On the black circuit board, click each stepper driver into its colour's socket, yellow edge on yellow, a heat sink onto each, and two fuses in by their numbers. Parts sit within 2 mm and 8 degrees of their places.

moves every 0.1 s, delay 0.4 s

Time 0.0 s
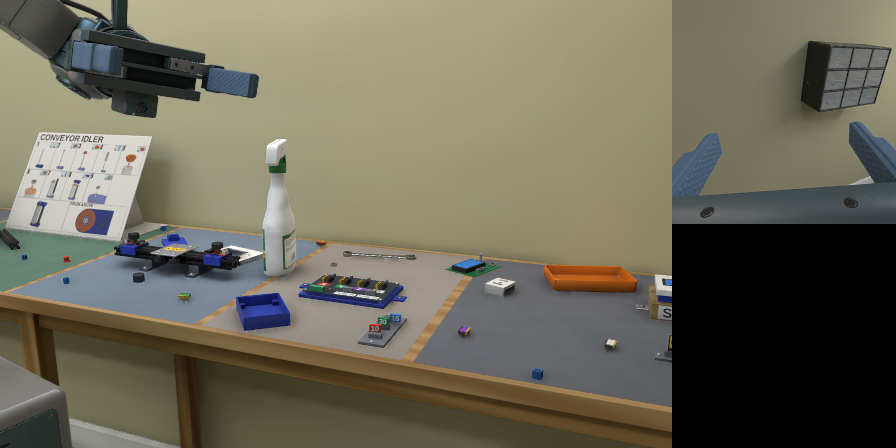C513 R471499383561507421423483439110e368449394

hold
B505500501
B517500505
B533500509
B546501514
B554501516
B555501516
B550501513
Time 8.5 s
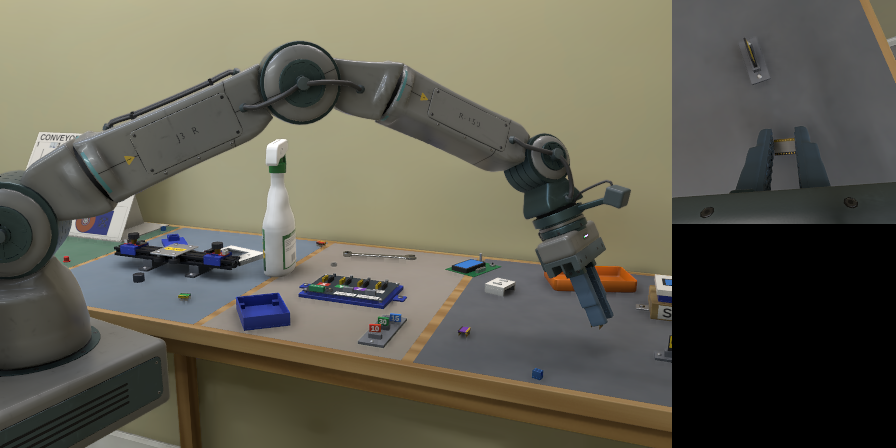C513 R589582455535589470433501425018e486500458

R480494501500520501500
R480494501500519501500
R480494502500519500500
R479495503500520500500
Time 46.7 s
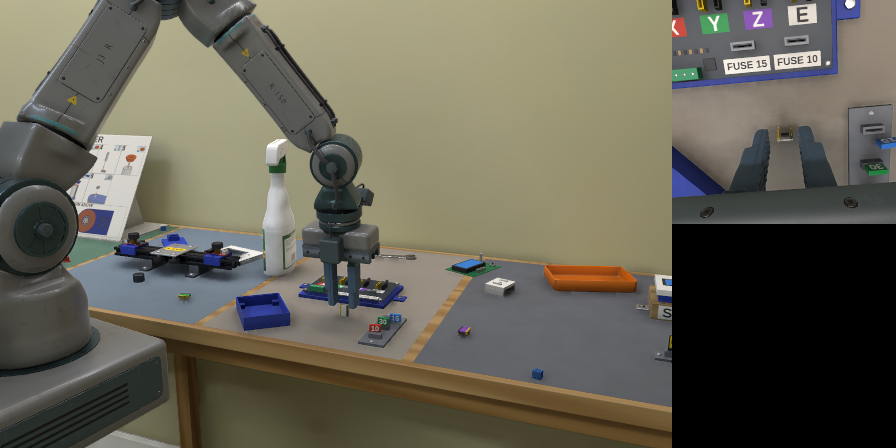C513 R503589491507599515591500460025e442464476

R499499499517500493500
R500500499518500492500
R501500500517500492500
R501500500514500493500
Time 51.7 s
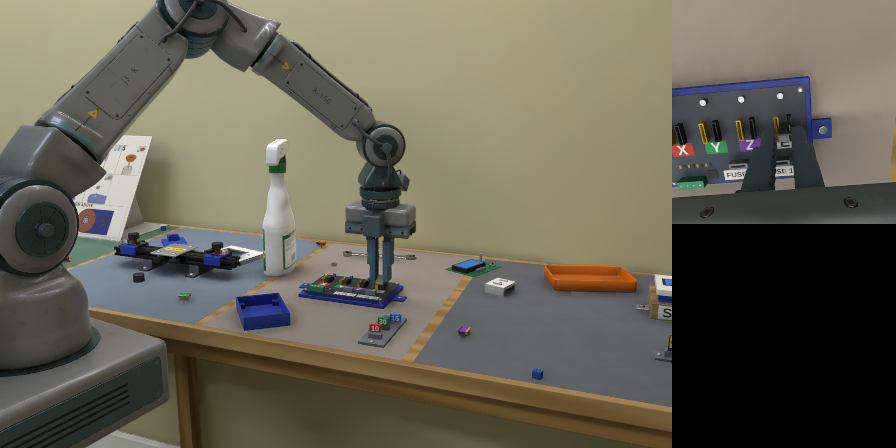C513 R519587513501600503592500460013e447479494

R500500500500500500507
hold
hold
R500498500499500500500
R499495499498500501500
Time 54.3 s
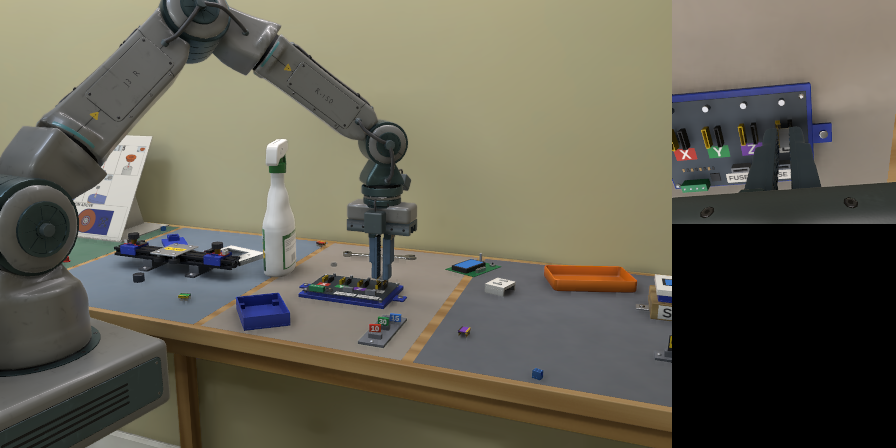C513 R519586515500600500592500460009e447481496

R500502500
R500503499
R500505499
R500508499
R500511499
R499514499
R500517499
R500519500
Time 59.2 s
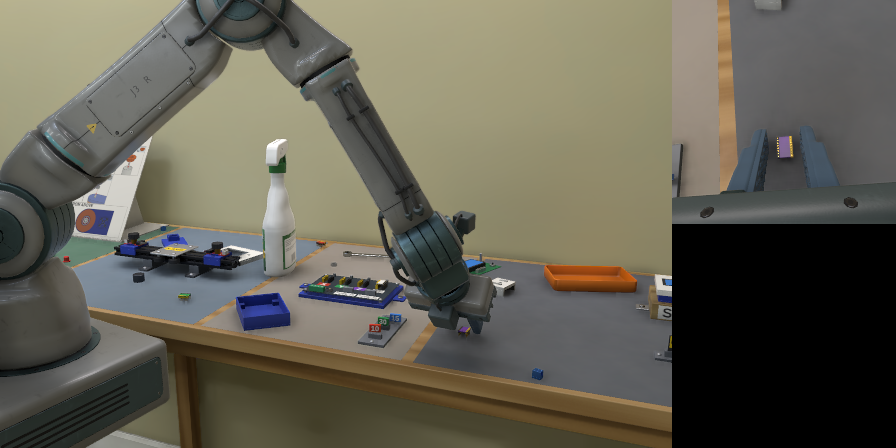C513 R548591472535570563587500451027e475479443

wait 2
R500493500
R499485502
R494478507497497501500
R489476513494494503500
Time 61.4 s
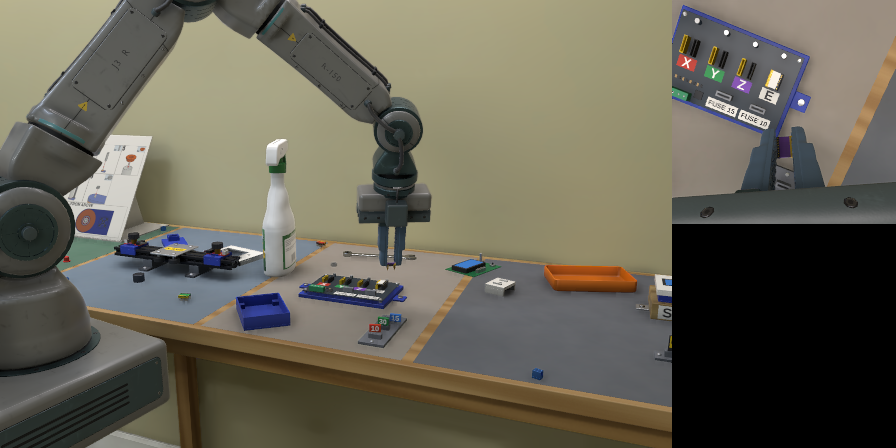C513 R519576505498598518599500510013e449469477

R494512507498479499500
R497505502500464500500
R500500500500453500500
R500500500500447500500
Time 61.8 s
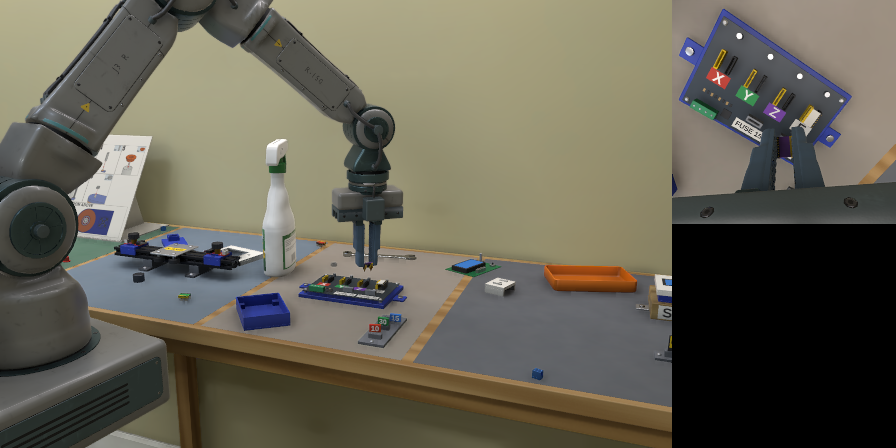C513 R511581514500600501596500527013e445472487

R500500500500444500500
R500499499500444500500
R500499500500444500500
R500500500500444500500
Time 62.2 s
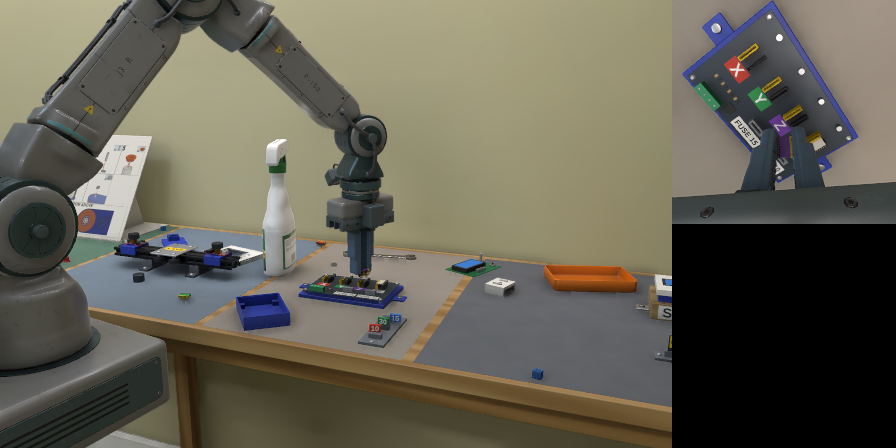C513 R510583515500600500567500574013e448471483

R500500500500444500500
R500500500500444500500
R500500500500448500500
R500500500500455500500
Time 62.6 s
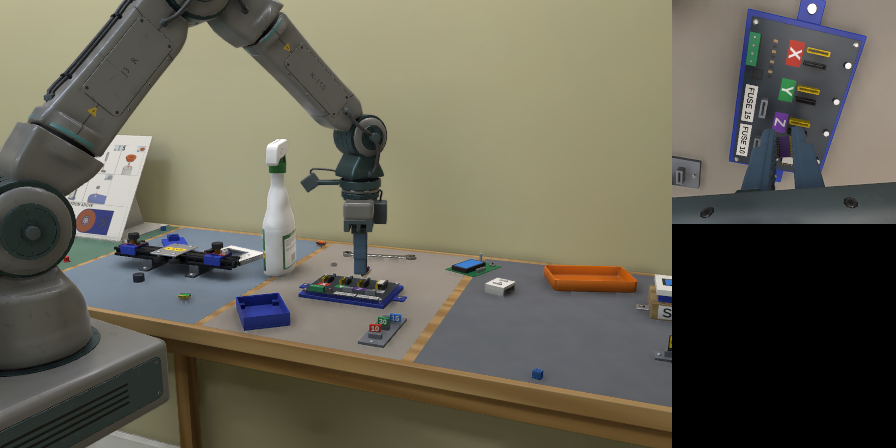C513 R510583515500600500491500600013e452470477

R500502500500466500500
R500504500500477500500
R500503500500489500500
R500501500
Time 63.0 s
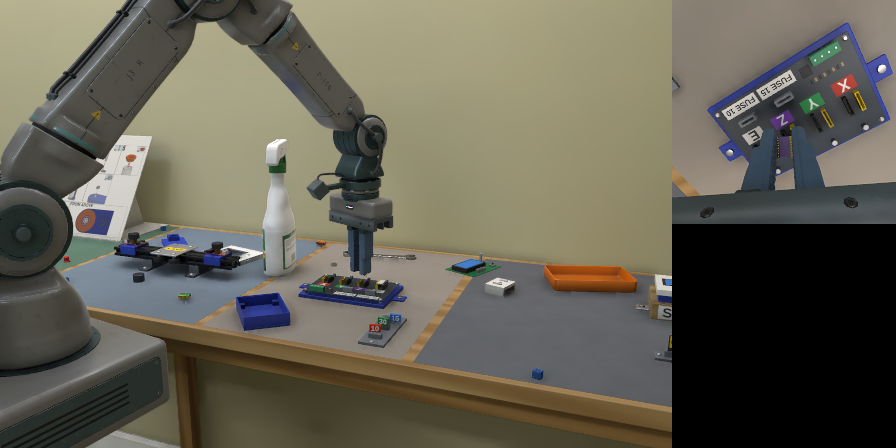C513 R510583515500600500423500564013e456470471

hold
hold
R500503500
R500506501
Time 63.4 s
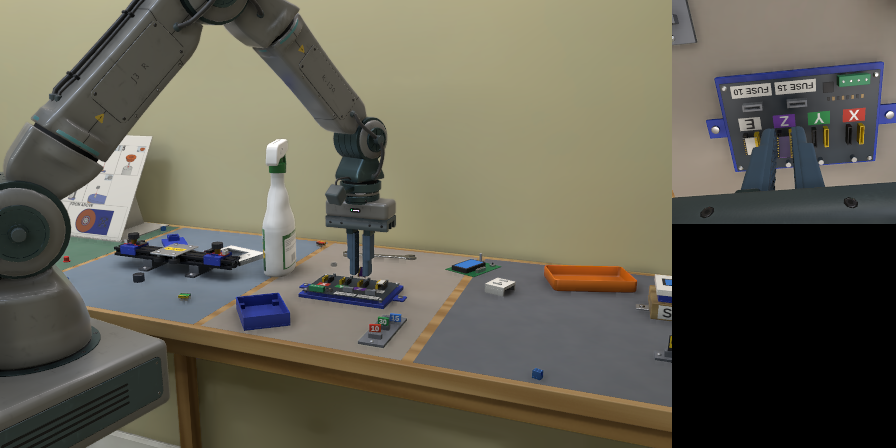C513 R510584515500600500408500540013e458471470

R500507500
R500505500
R499503500
R500502500500499500510
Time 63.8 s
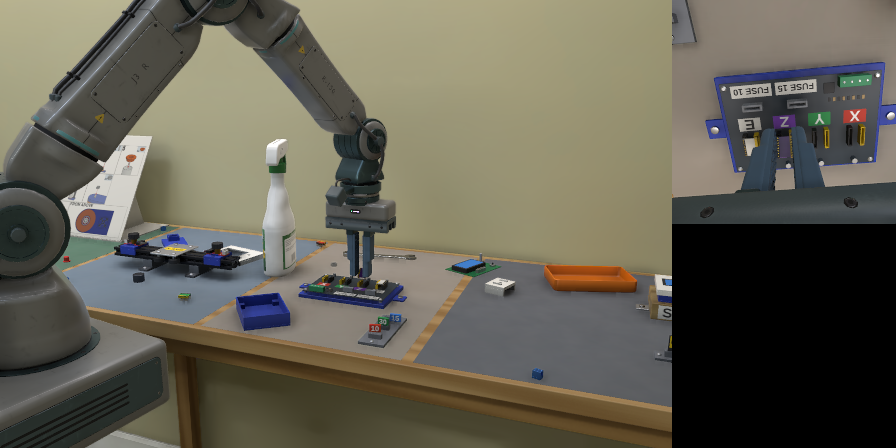C513 R510586515500600500408500540013e458472471

R500501500500499500507
hold
hold
R500499500
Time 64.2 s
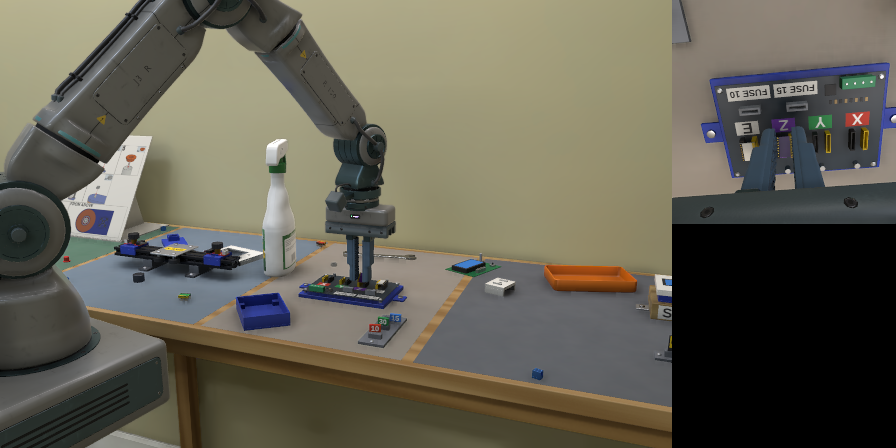C513 R510587515500600500408500540013e459472471

R501496501
R501493503
R502493504
R502495505
hold
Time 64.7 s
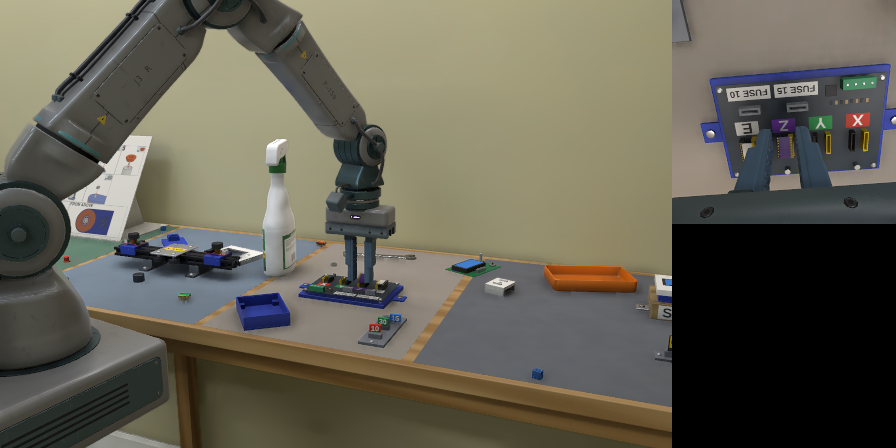C513 R511587515500600500408500539020e459472471

hold
R500500500
hold
R500500500500500500490
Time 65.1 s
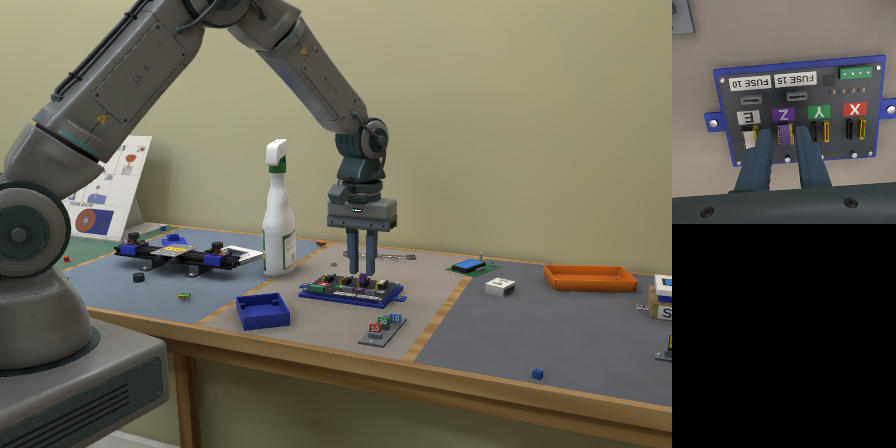C513 R511585517500600500408500539020e458472471

hold
hold
hold
hold
R501501501
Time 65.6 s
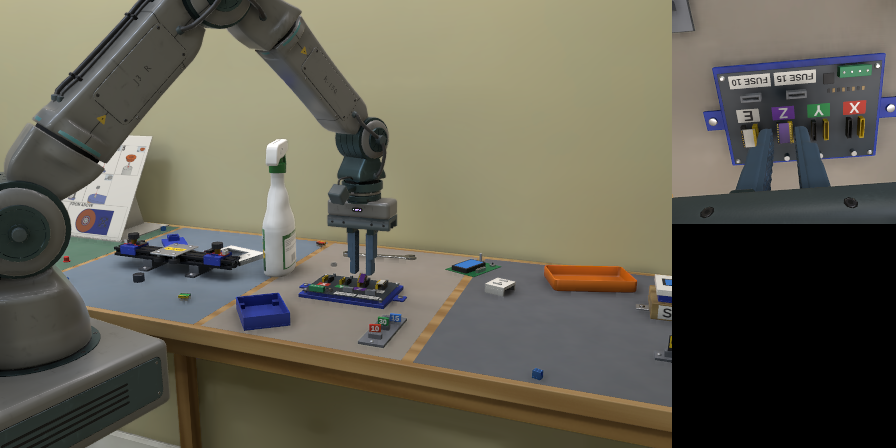C513 R511585517500600500408500539009e458472471

R501503502
R502503504
R502502504
R501503503
R501504502
R501506501
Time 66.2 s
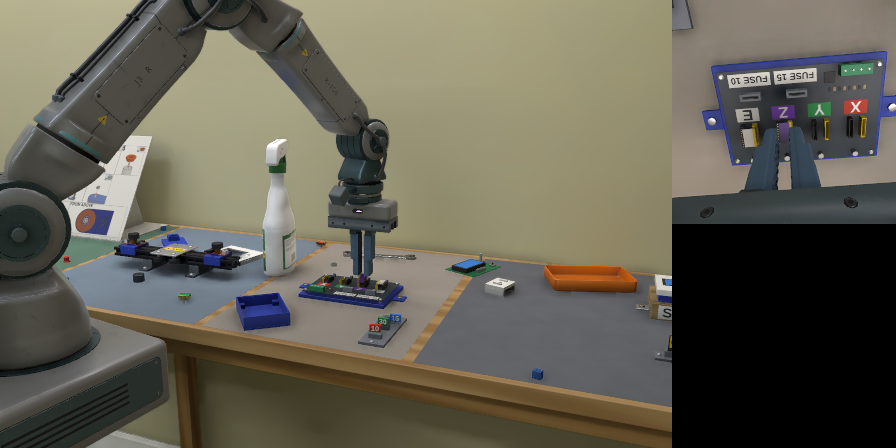C513 R512585518500600500408500539009e459473472

R500508500
R500511499
R500516499
R500520499
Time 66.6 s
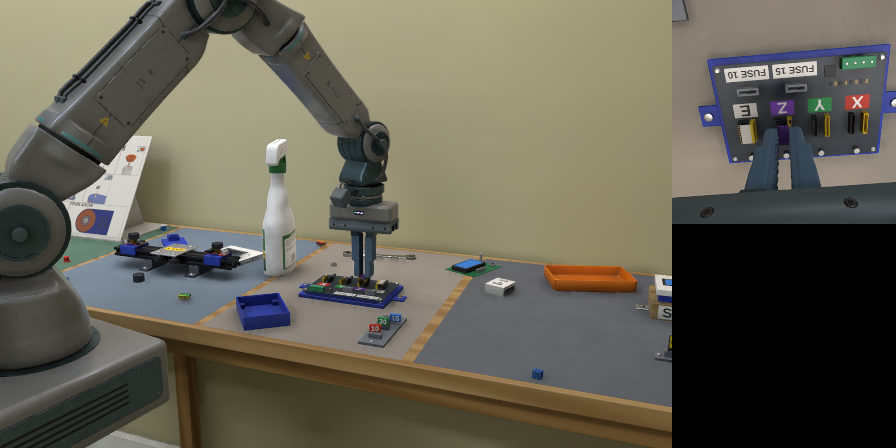C513 R512587519500600500408500539009e460474473

R500524499
hold
hold
R500517499
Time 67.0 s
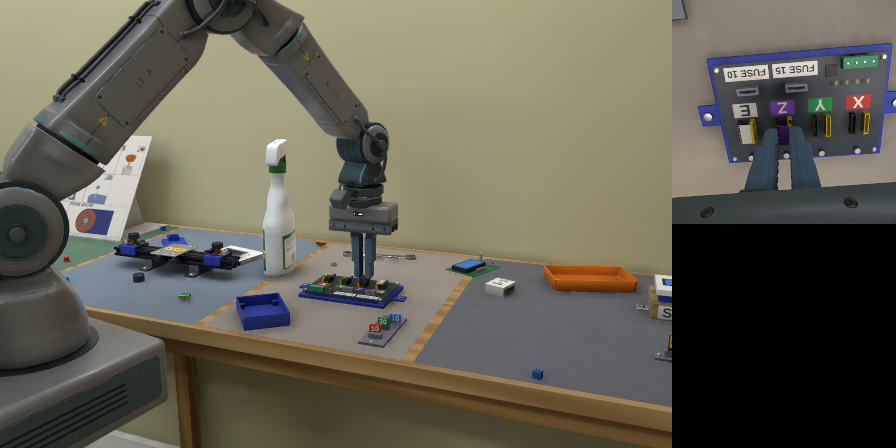C513 R512587519501600501408501539009e460474473

R500510499
R500505499
R500501499
R500500499
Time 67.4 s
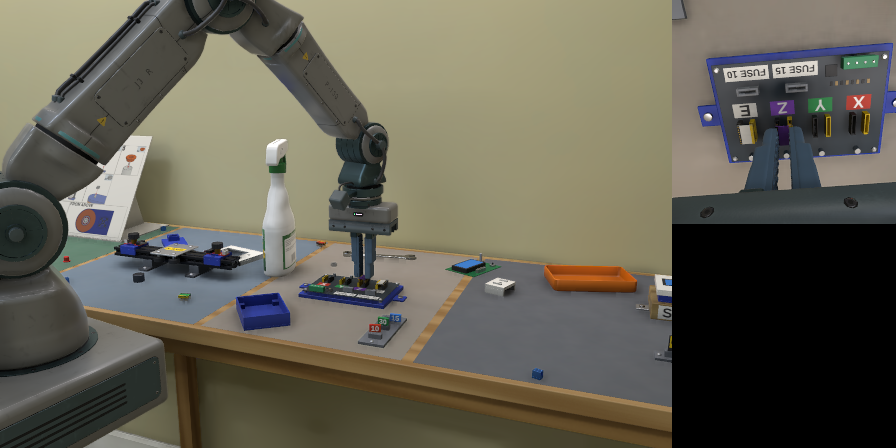C513 R512587519501600501408501539009e460474473

R500501498
R500504498
R500508499
R500512499
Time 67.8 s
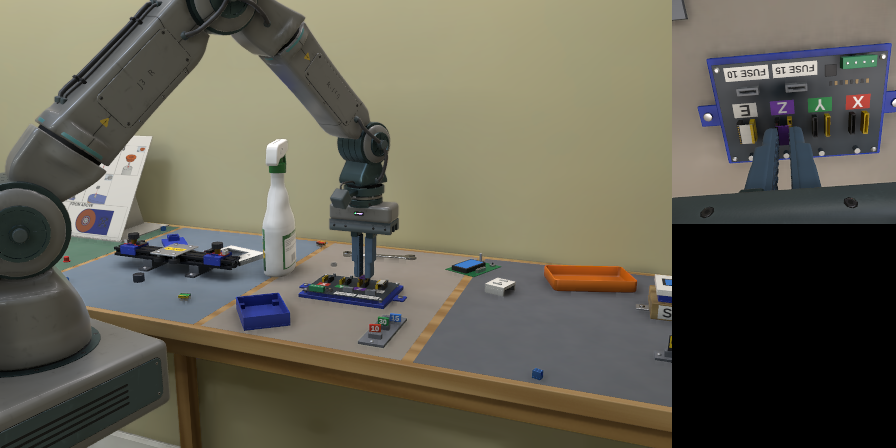C513 R512587519500600500408500539009e460474473

R500516499
R500520499
R500523500
R500522500
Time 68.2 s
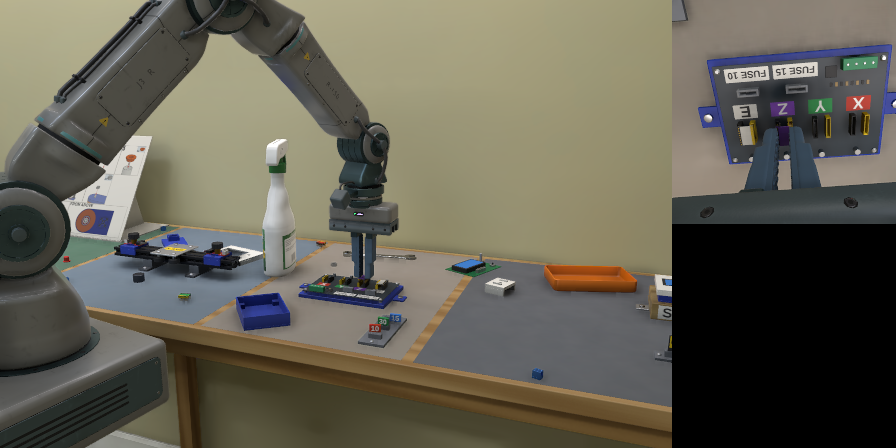C513 R512587518501600500408501539009e460474473

hold
hold
R500511500
R500504500
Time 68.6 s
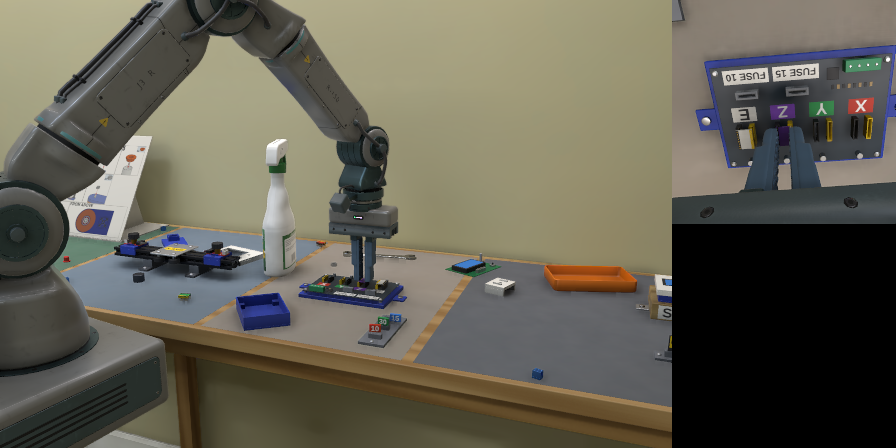C513 R512588518501600500408501539009e460475474

R500498500
R500492500
R500485500
R500482502500501501500
R497480510499504502500
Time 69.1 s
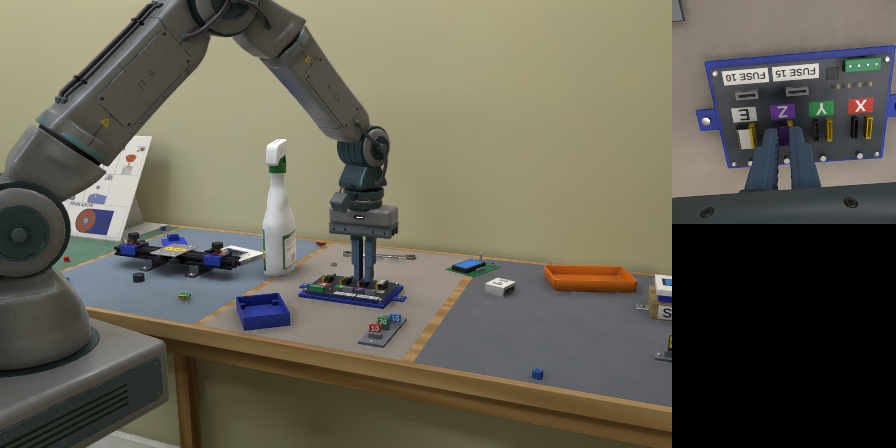C513 R512588518500600500408500539009e460475473

R494479518498508504518
R492482523498513506500
R493487524497516508500
R493491524497517509500
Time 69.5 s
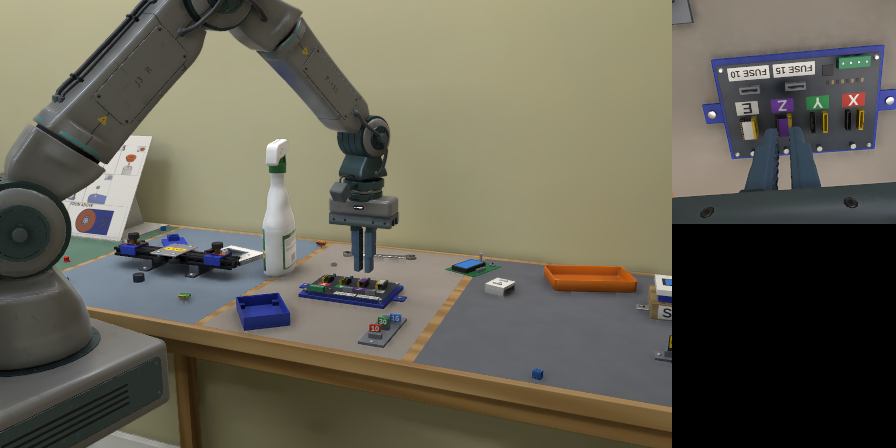C513 R512582519499600500409499541009e458472473

R492493525497518509500
R491494525498518509500
R492495525498518509500
R492497525498517509500
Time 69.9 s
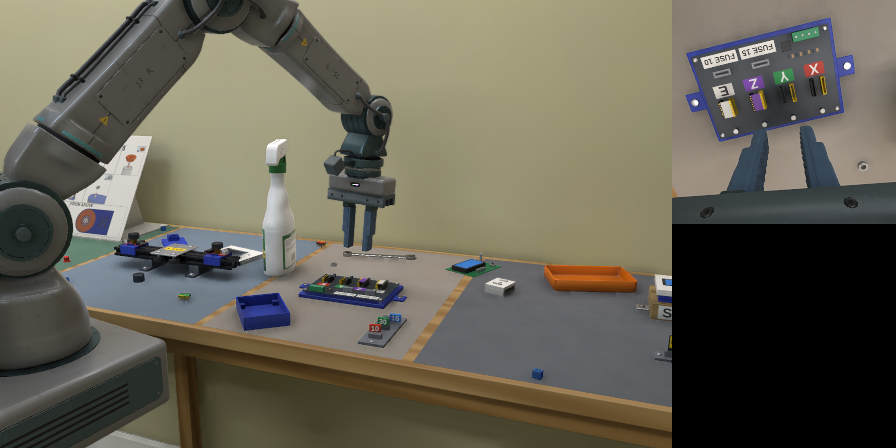C513 R509575529490599497419493558027e458476478

R492497526498517508500
R492497526498518508500
R492498527498518508500
R492500527498518508500
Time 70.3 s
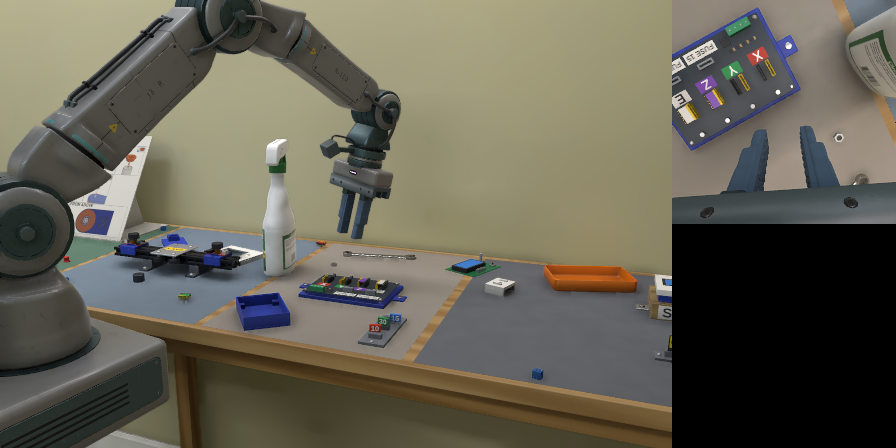C513 R505572539476597498438486577027e461483485

R492500527498518508500
R492499526498518508500
R492500527499518509500
R492501527499518509500
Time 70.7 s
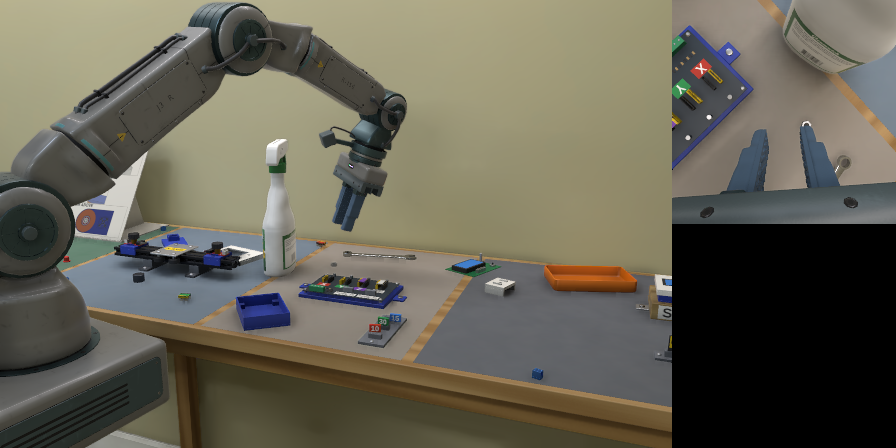C513 R502571551465594502462483591027e463490491

R492502526498518508500
R492503526498517508500
R493503526499517509500
R494504526499518509500
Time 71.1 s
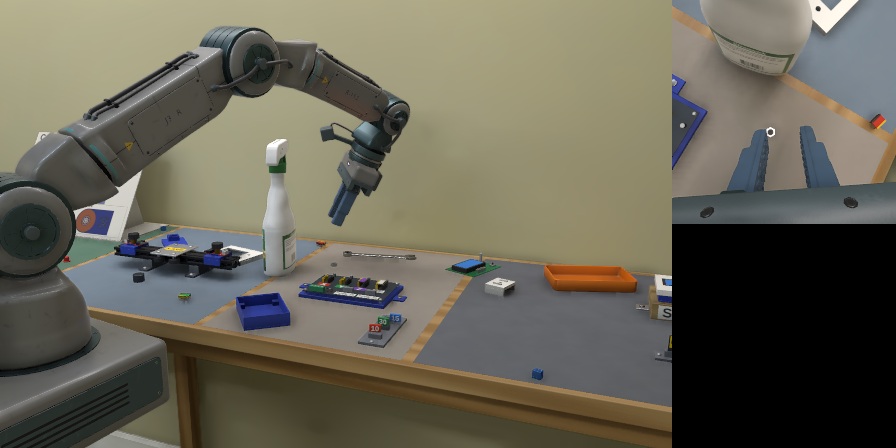C513 R498571562455589511490483598027e465498495

R493504525499518509500
R493505525499518509500
R494507524499517509500
R495509523499517509500
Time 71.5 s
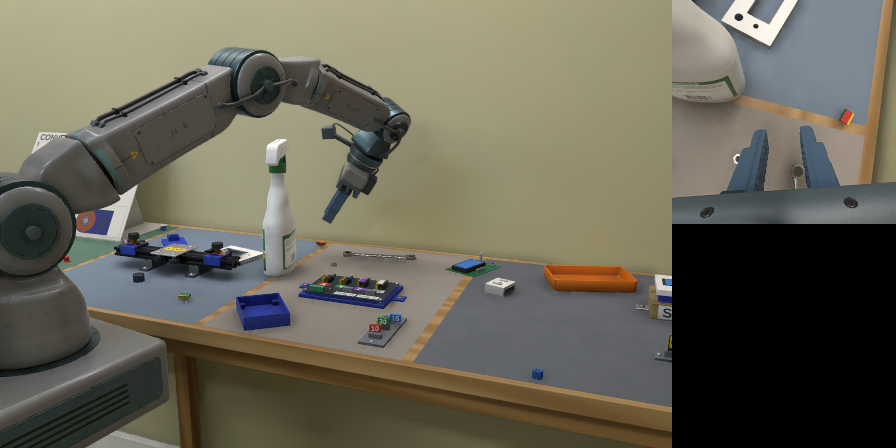C513 R495572573448583521517486598027e466505499

R494510522499517510500
R494513520500516509500
R495515518500513507500
R497516513500508504500
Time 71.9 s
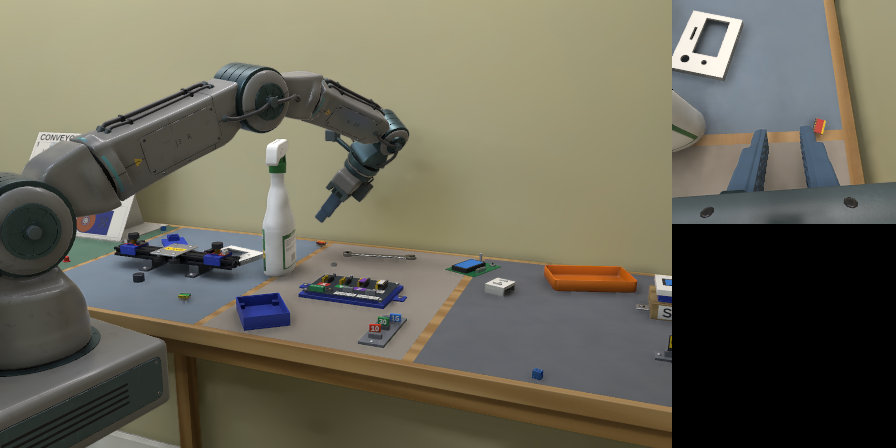C513 R492575584445577533543493590027e467510501

R498515507501504502500
R499509503
hold
R500501500
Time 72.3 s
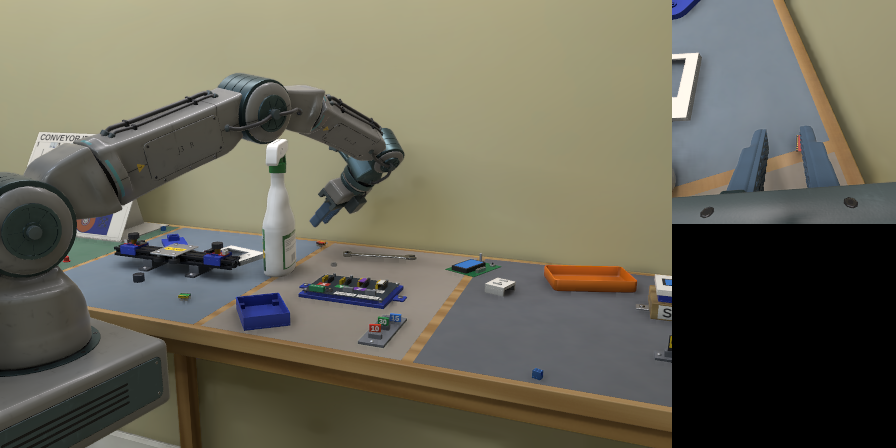C513 R489581592444570544561500579027e468514503

hold
hold
hold
R501503504500503500500
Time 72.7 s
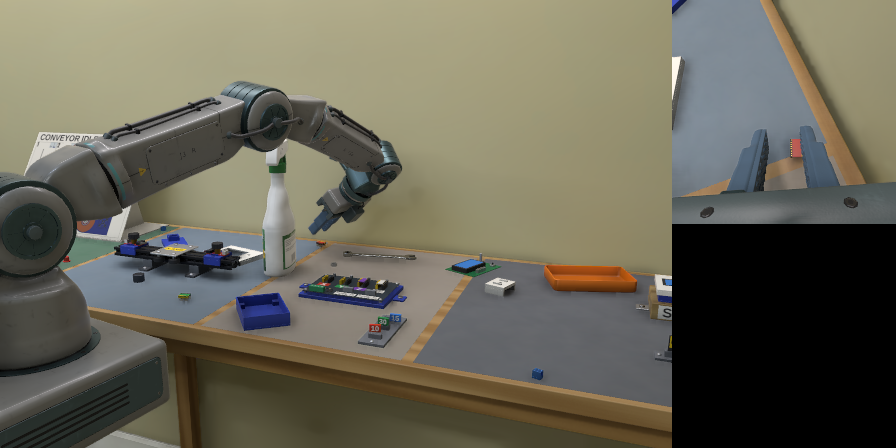C513 R489584593444569546563500578027e468516503

R502507508500505500500
R502510508499505500500
R502510505500503500500
R501509502
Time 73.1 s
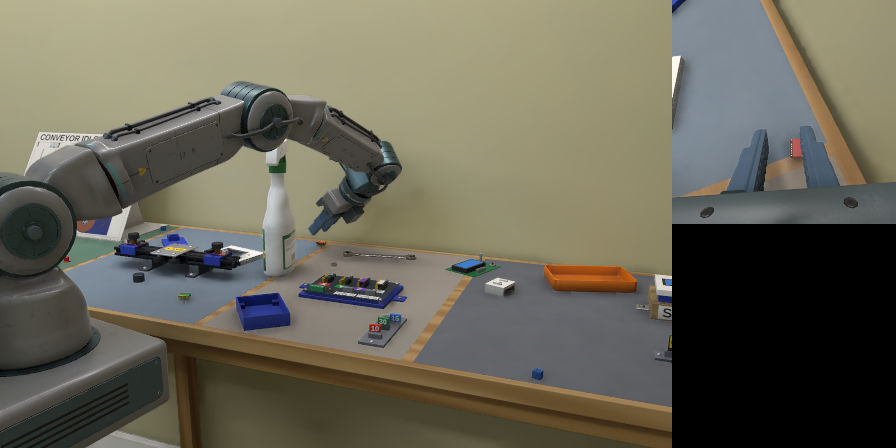C513 R489584594445569547564500577027e468516503

R501508501500501500500
R500506501
R500503500
hold
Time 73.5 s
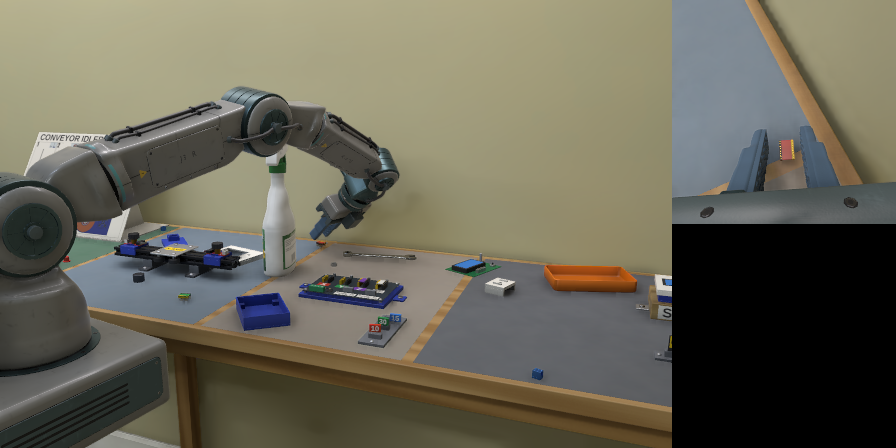C513 R490589596447569549568500574027e468518504

hold
R500500500500500500473
hold
hold
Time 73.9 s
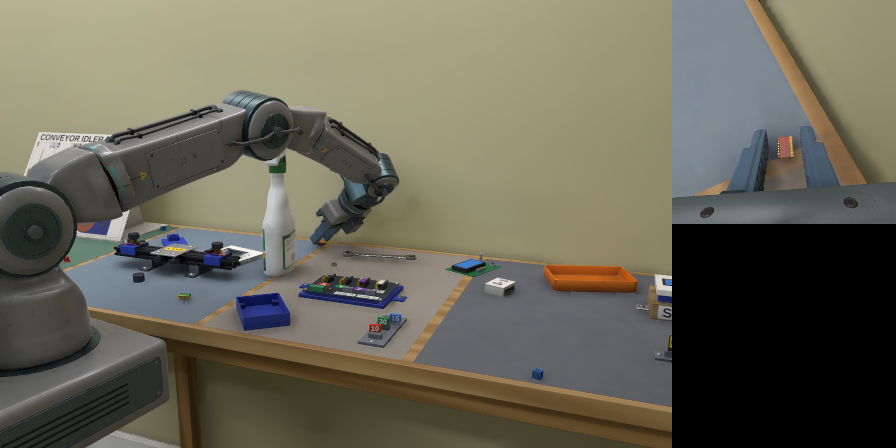C513 R490590596448570549568500573027e468519504

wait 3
R500493500
R500486498500499500500
R503480492500496498500
R506479485501492495500
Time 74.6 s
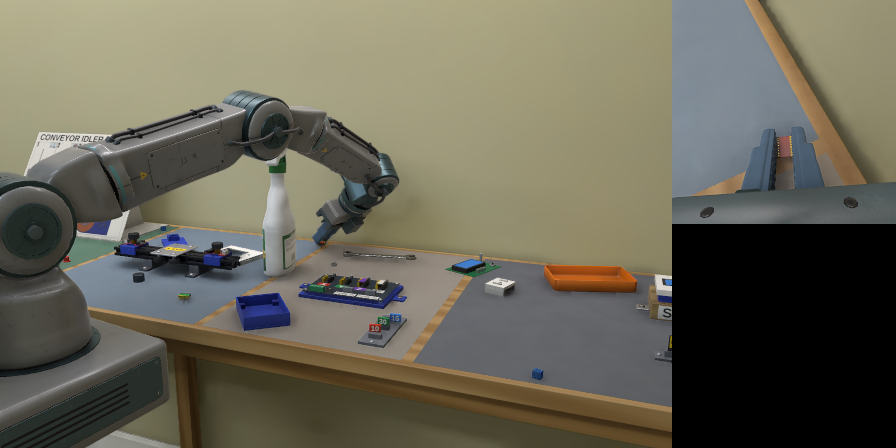C513 R490590596448570549568500573012e468519504

R507482481501488493500
R506487479501485491500
R506491480501484491500
R505492479502484491500
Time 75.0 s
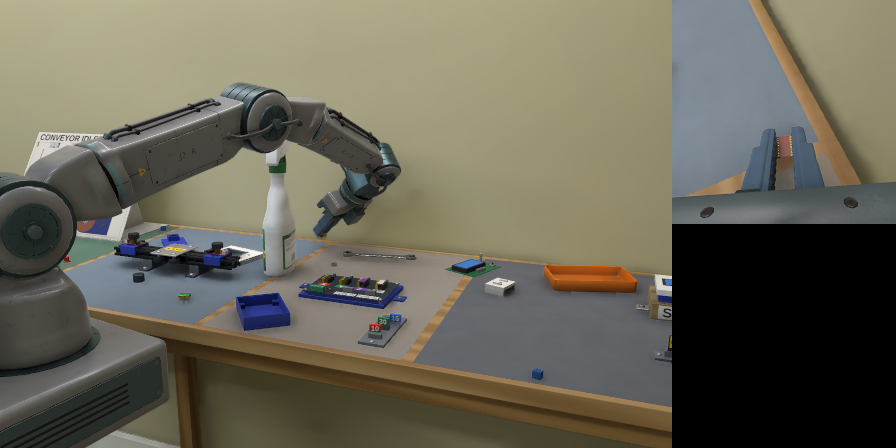C513 R491583593447571547564497577012e468514502

R505494479502484491500
R505494478502483491500
R505495477502483491500
R505496476502483491500
